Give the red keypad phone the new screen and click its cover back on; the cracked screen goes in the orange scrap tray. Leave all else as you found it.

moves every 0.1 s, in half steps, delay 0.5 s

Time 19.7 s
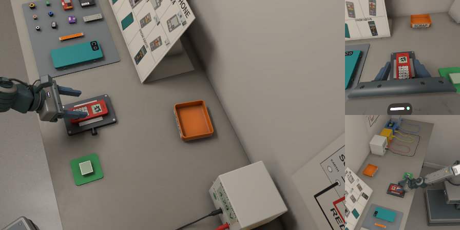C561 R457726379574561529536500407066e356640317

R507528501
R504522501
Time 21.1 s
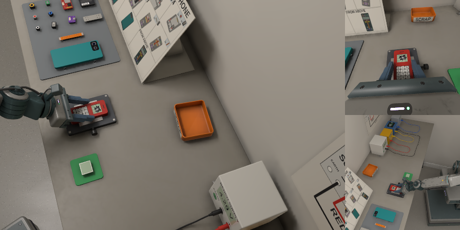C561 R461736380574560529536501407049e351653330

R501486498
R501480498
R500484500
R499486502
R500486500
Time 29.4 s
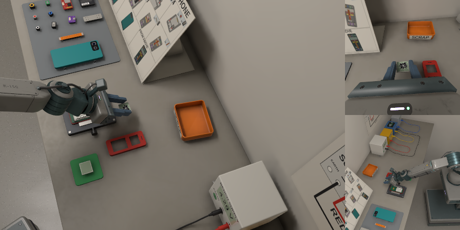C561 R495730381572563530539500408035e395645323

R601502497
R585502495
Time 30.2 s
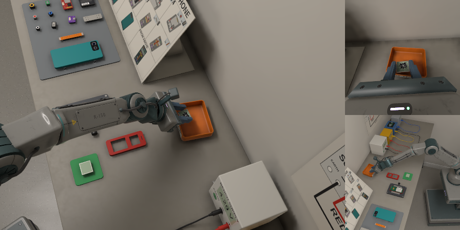C561 R539731378571563532541500409035e437659307

hold
R500504500
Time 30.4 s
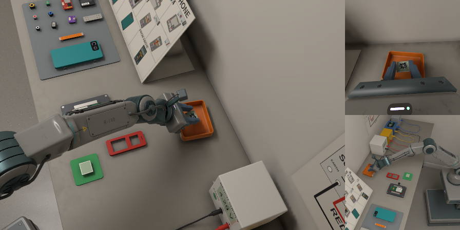C561 R541731377571563532542499409035e438660306

R500510500
R500520500503500500500
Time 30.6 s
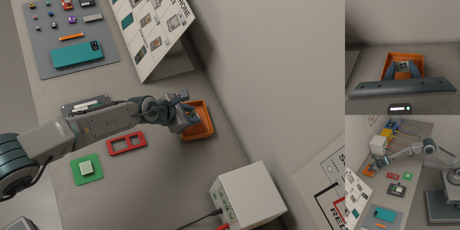C561 R542731377571563532542499409035e439660306

R500528500
R498532499
R500532500
R500524500
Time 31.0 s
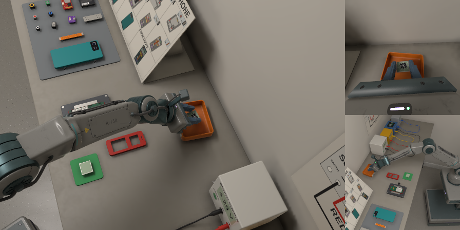C561 R542732377571563532542499409035e439660306

R501516498502502501512
hold
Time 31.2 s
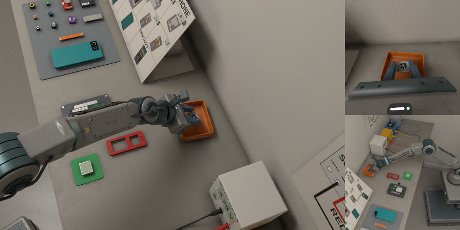C561 R542734378571562533542500409035e438661308

R500506500500500500500
hold
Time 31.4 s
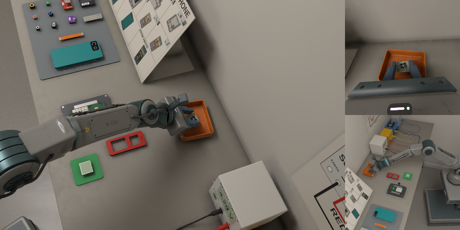C561 R542737377571562533542501409035e438662309

hold
hold
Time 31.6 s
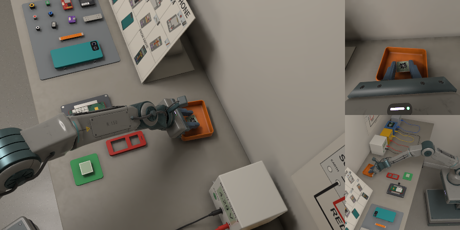C561 R542739378571562533542500409035e438663311

R500496500
R498484499
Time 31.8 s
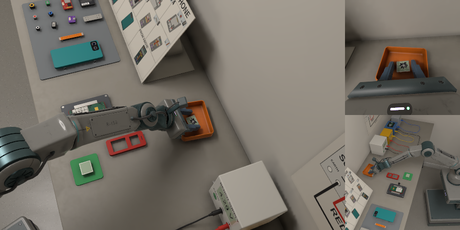C561 R542740377571562533542501409047e438663311

R491464495
R479452488
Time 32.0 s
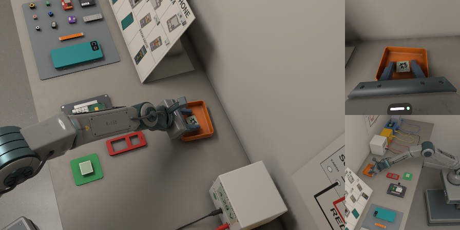C561 R542740378571562533542501409047e438663311

R460456479500502500500
R443470469
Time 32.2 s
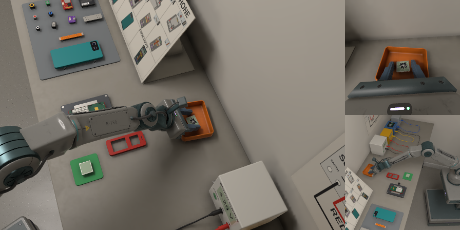C561 R542740378571562533542500409047e438663311

R421486459500502500500
R407496450499504502511
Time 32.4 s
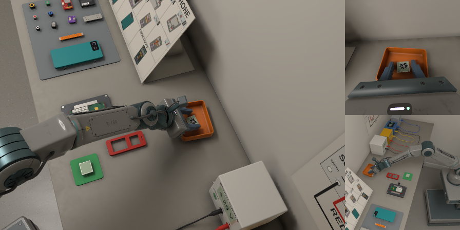C561 R542738377571562533542501409047e438663310

R402500447
R402498447499504502500
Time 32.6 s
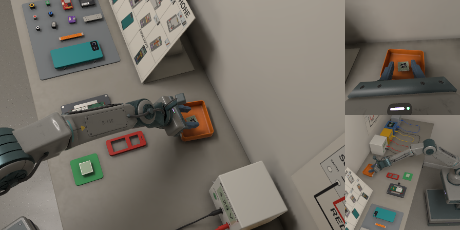C561 R538732375571562533541501409047e434657308

R401498445500506500500
R401498445e380486531
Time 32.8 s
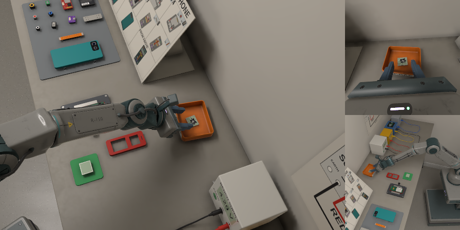C561 R531730372571562533541501409047e426650310

R401498445497504500500e391484514
R400500443497504500500e399482500
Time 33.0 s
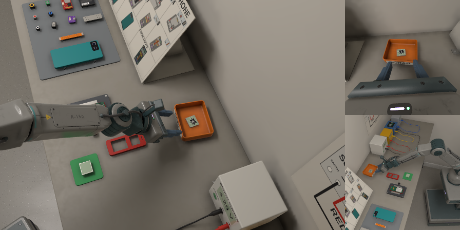C561 R523730368571563532540501408058e420648312

R398500446497504500500e397486496
R396502447e400488488
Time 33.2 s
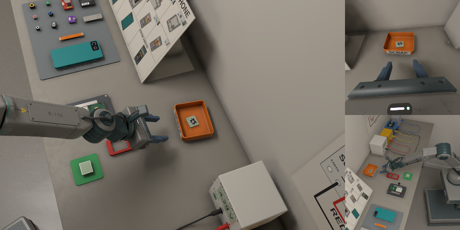C561 R511730361571563531539501408058e400644320

R399504447499504502500
R402510447
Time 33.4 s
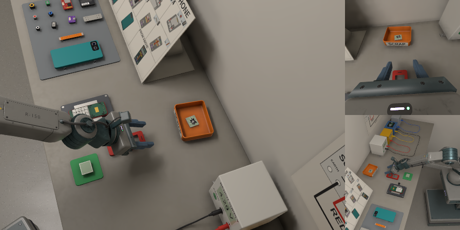C561 R501730356572563530538501407058e389642322

R413518452498504499500
R427524461498504499500
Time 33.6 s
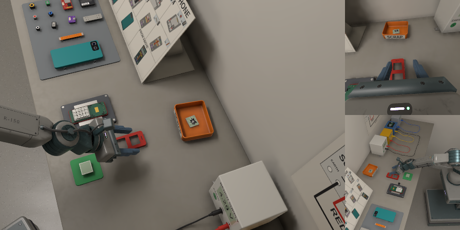C561 R493730352572563529537501407058e383642322

R447522474
R468516483
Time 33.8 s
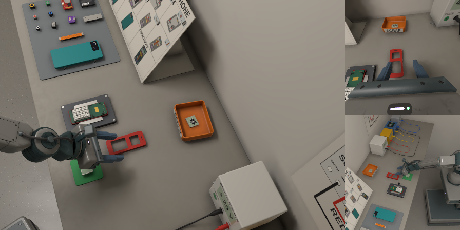C561 R483730346572563528536501407058e373640321

R485508491
hold
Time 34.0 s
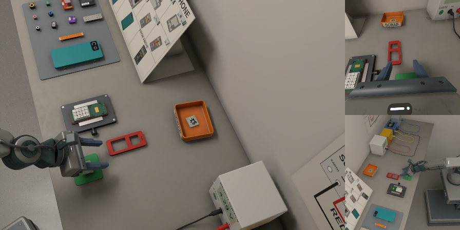C561 R471732340572564527534501406058e359640319

hold
hold
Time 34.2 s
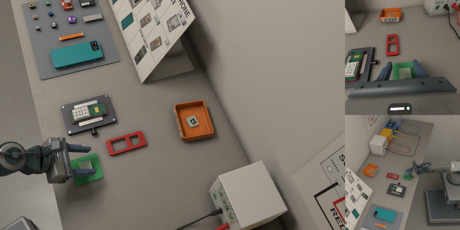C561 R465734337573563526533501406058e353642319

hold
R502504501
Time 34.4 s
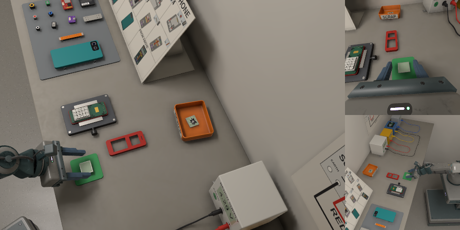C561 R463735336573564526533501406058e352643320

R504508501500498500489
R507512501500496500500
R508516499500494500500
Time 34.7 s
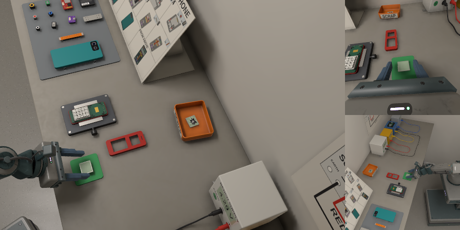C561 R463735336573564526533501406058e351643320

R506514499
R503510500
R500504500499498502500
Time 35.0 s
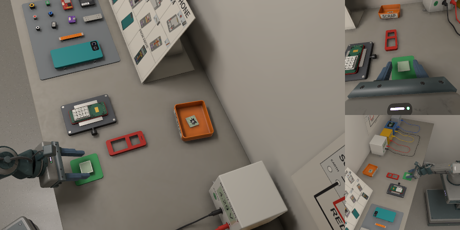C561 R463735336573564526533501406058e351643320

hold
hold
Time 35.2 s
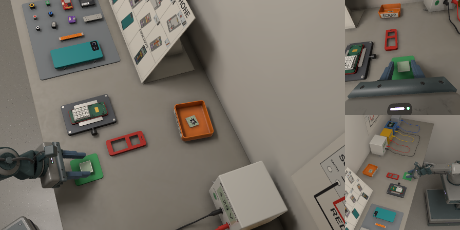C561 R464737336572564527534501406047e352644322

R500500500500500500482
hold
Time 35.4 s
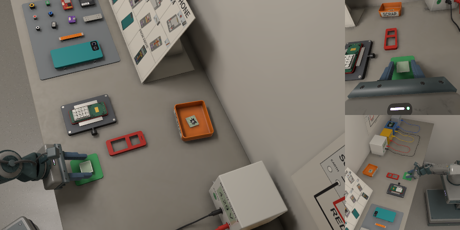C561 R464738336572564528536501407047e353646324

hold
hold
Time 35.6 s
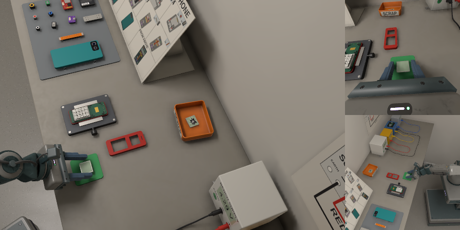C561 R464739336571564528537500407047e354646324

hold
R500500500501500498493
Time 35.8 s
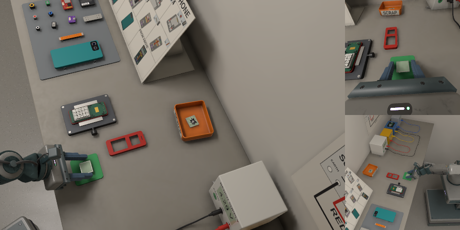C561 R464739336571564528537500407047e354646324

R500500500501500498504
R500500500500500500500
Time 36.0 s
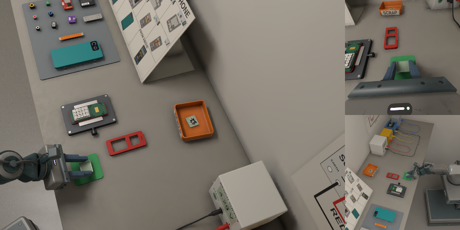C561 R464739336571564528537500407035e354646324

hold
hold
hold
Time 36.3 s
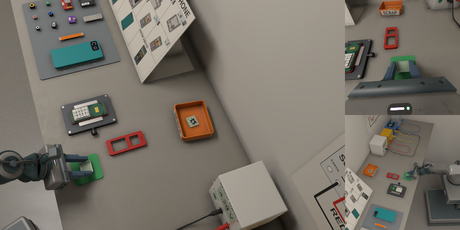C561 R464739336571564529537501407035e354646324

hold
R502484504
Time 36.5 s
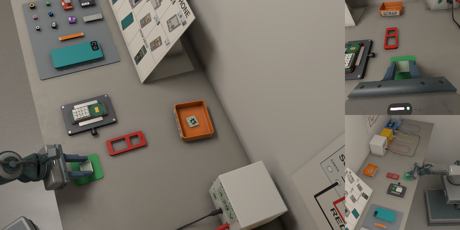C561 R464739336572564529537500407035e354646324

R502468514
R502458540499500502500
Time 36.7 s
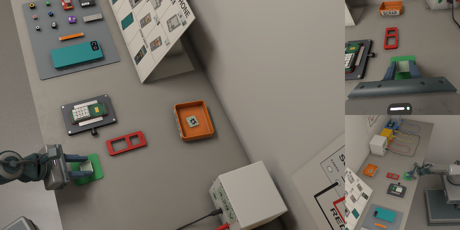C561 R464739336571564529537500407035e354646324

R501462567496500502500
R504476592496500502500
R504490602496500502500
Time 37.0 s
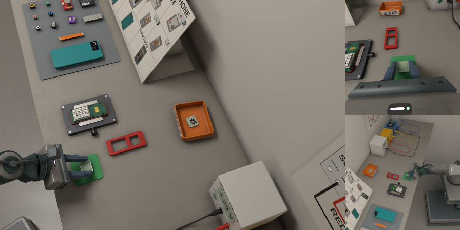C561 R464739336571564529537500407035e354646324

R505500608496500502500
R505500608495500504500
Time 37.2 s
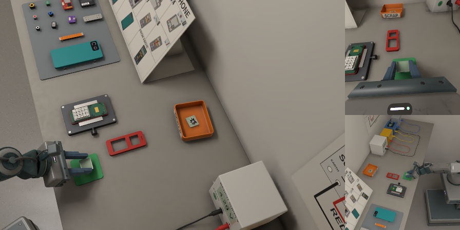C561 R465734339571564528537500407035e354641318

R505502605495500504500
R505502601496498502500
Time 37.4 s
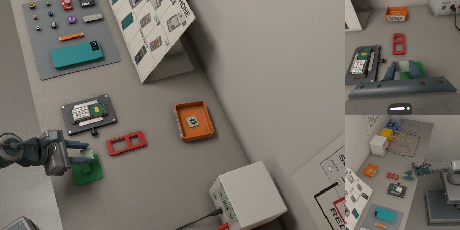C561 R465731346571565527537499407035e355639316

R503508581497498500500
R500512556499500502500
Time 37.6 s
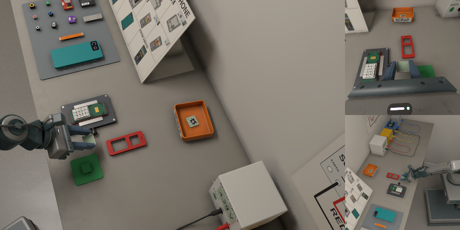C561 R465731359570566526536498407035e359639316

R499514527499500502500
R501512508
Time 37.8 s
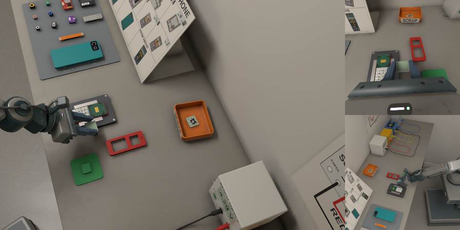C561 R466731370570568524536496407035e365639318

R502508501
R501504498
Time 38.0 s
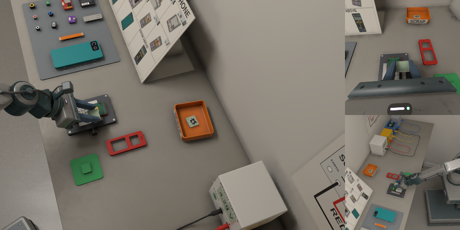C561 R466731379569568524537495407035e369641321

hold
hold
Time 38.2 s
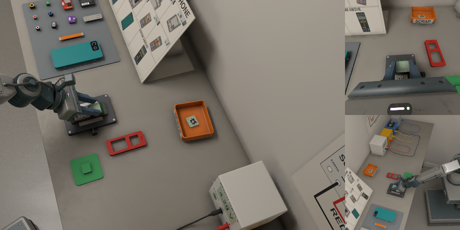C561 R466733382569569523536495407035e370642323

hold
R501506498
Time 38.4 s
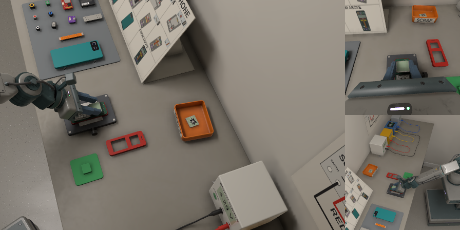C561 R466734382569569523537495407035e370643323

R501510498503500500500
R501512498
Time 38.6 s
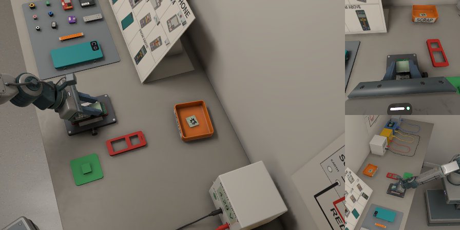C561 R466734382569569523537495407035e370643323

R500508500
R503504502
R505504506
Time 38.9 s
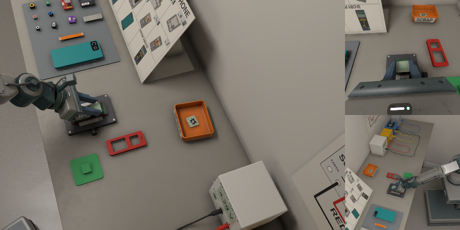C561 R466734382569569524537495407035e370643324

R505506506505500496500
R503504502513500493500
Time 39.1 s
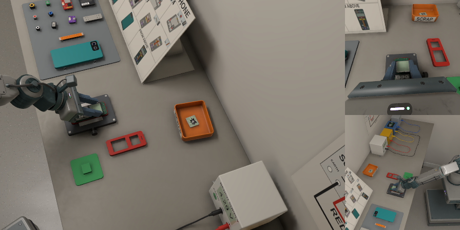C561 R467735382569568524537496407035e369644325

R501502498512500494500
R501502498505500496513
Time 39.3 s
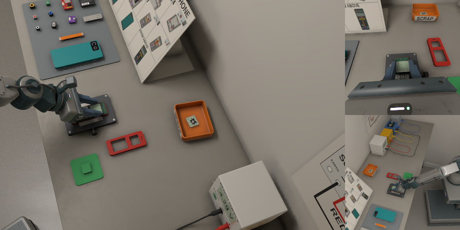C561 R467736382569568524537496407035e369644325

R501502498
hold
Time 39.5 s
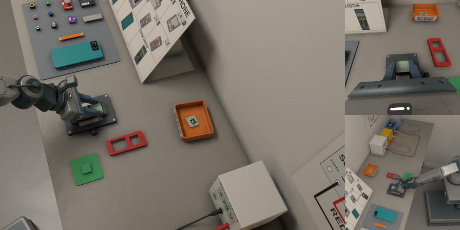C561 R467736383569568524537496407035e370644325

hold
hold
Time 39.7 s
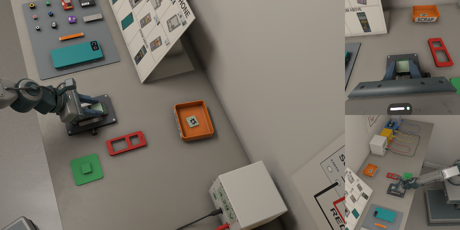C561 R467736383571564529537501407035e364648329

hold
R501488498
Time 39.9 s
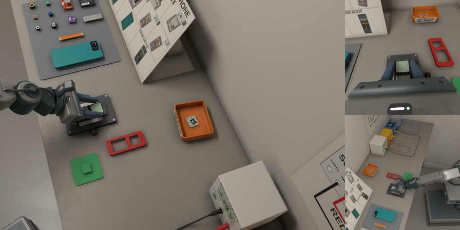C561 R467736383572564529537501407048e363649329

R505476494
R514470483
R526474470500500500522
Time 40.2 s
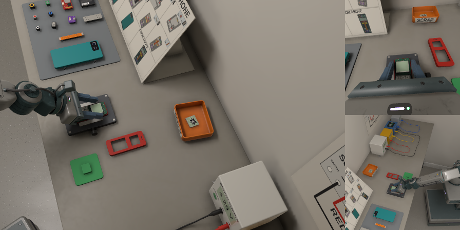C561 R467736383572564529537501407048e363649329

R542482452501500498500
R555494439502500497500
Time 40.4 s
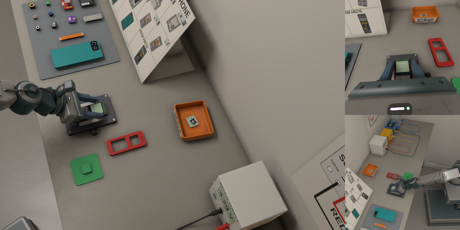C561 R467736383572564529537501407048e363649329

R562504429502500497500
R566510428502500497500e528514516
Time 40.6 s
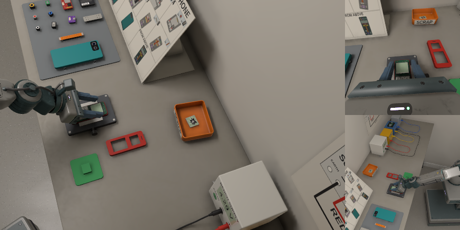C561 R468733381572564529537501407048e364646326

R561518431501500496500e529522525
R551526441501500496500
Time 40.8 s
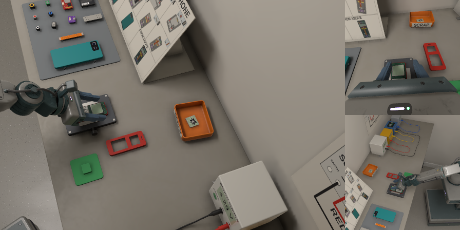C561 R471731379572564529537501407070e365644325

R535522461
R522518474
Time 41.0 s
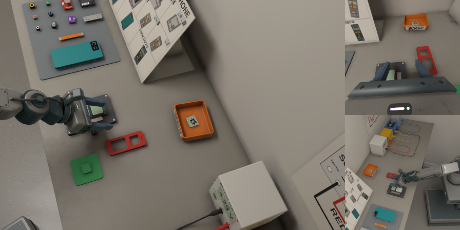C561 R476731372572562530537501407070e367644325

R509508489
hold
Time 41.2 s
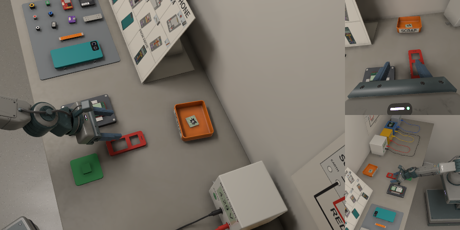C561 R483732364573561530537502407070e370645326

hold
hold
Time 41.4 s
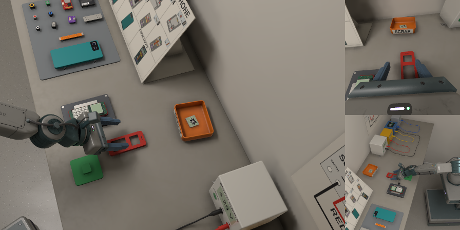C561 R489735358574560530537501407070e374649331

hold
R503504500500502500490
